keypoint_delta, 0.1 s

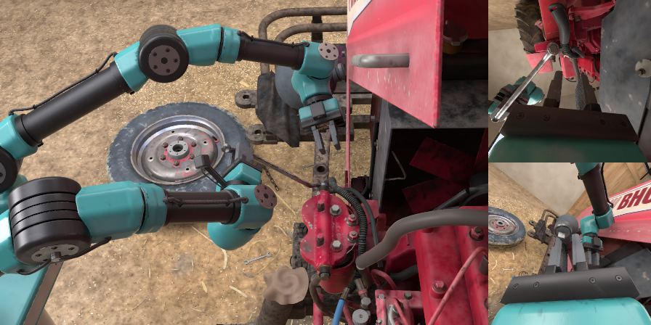R -85 927 870, 7 1 100, 64 -77 -4, 12. L 112 1017 966, 14 34 -93, 96 -29 4, 25. Camera 1972, -6 74 67, 100 9 0

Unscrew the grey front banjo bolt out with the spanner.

R500500500508491499493509500 L497500500492501498500496498
